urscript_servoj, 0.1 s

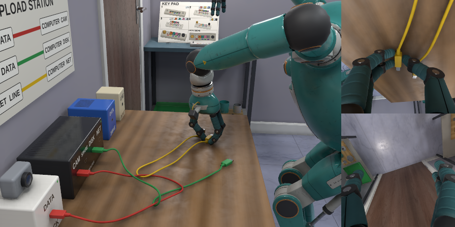R joints 155 83 -105 82 -64 103 119, 527 -342 299, 0 0 -100, 0 100 0, 126, tips 0 -75 146, 12 74 147, -12 74 147. L joints 109 119 -99 126 106 -66 -165, 335 404 19, -10 -16 -98, 98 -16 -7, 11, tips 0 15 145, 12 -14 147, -12 -13 147. Torso joints 346. Base. Camera 73 1307 474, 36 -85 -38, -92 -39 1
servoj([2.7050, 1.4430, -1.8291, 1.4309, -1.1122, 1.8042, 2.0818]) # right
rq_move(0) # right
set_thumb([0.000, -0.075, 0.146]) # right
set_index([0.012, 0.074, 0.147]) # right
set_middle([-0.012, 0.074, 0.147]) # right
servoj([1.8969, 2.0763, -1.7327, 2.1912, 1.8520, -1.1592, -2.8849]) # left
rq_move(233) # left
set_thumb([0.000, 0.015, 0.145]) # left
set_index([0.012, -0.014, 0.147]) # left
set_middle([-0.012, -0.013, 0.147]) # left
set_torso([0.346])
set_base([0.000, 0.000, 0.0000])

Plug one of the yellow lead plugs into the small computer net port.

servoj([2.7048, 1.4421, -1.8291, 1.4299, -1.1122, 1.8043, 2.0816]) # right
servoj([1.8960, 2.0743, -1.7346, 2.1896, 1.8522, -1.1558, -2.8865]) # left
rq_move(255) # left
set_thumb([0.000, 0.014, 0.145]) # left
set_index([0.012, -0.009, 0.147]) # left
set_middle([-0.012, -0.010, 0.146]) # left
set_base([0.000, 0.000, -0.0001])
